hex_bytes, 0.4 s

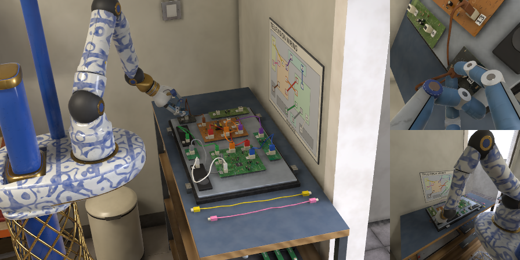R -106 982 1920, 70 70 14, -67 71 -24, 16, tips 0 28 101, 12 1 147, -9 -1 147. Base. Camera 1053, -3 49 87, 100 6 0

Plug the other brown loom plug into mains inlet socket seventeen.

81380780C5357A8849FD6800800800800800800800800800800800800
